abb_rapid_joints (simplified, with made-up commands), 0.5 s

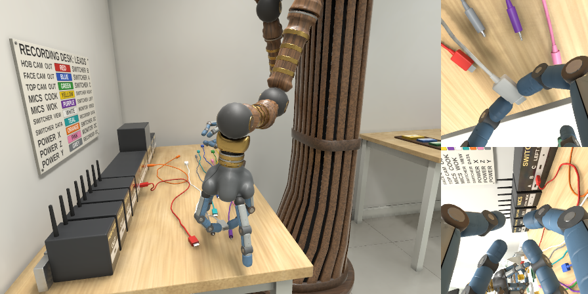R joints -54 -36 5 107 -113 -21 -14, 441 -4 176, 85 50 -15, -45 56 -69, 38, tips 0 -29 179, 29 0 179, 0 28 179, -28 0 179. L joints -18 16 77 92 -9 -95 -43, 468 576 66, 11 -6 -99, -95 -29 -8, 16, tips 0 18 162, 117 0 176, 0 -18 162, -116 0 177. Torso joints 598. Base. Camera 556 1164 436, -14 -96 -25, -99 15 -3
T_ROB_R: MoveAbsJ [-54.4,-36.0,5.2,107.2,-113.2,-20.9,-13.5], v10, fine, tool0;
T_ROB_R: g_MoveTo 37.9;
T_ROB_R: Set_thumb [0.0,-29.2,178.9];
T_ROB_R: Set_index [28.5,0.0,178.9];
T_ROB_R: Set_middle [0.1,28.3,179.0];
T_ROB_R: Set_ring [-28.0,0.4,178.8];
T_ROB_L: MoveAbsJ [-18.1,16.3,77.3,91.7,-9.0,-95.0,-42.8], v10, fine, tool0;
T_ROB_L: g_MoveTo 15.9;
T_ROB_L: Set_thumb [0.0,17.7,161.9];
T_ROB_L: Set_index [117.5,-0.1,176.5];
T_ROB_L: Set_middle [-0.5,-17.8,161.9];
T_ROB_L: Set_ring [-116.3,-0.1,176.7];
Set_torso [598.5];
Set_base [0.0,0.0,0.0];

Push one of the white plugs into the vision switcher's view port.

T_ROB_R: MoveAbsJ [-54.4,-35.9,5.2,107.1,-113.2,-20.9,-13.5], v10, fine, tool0;
T_ROB_R: g_MoveTo 38.2;
T_ROB_R: Set_thumb [0.0,-28.8,179.3];
T_ROB_R: Set_index [28.6,0.0,179.3];
T_ROB_R: Set_middle [0.1,28.7,179.1];
T_ROB_R: Set_ring [-28.3,0.4,178.2];
T_ROB_L: MoveAbsJ [-24.8,9.7,81.5,98.7,9.0,-102.8,-56.1], v150, fine, tool0;
T_ROB_L: g_MoveTo 1.0;
T_ROB_L: Set_thumb [0.0,12.2,158.2];
T_ROB_L: Set_index [116.0,-0.1,177.2];
T_ROB_L: Set_middle [-0.3,-9.2,156.1];
T_ROB_L: Set_ring [-115.7,-0.1,177.4];
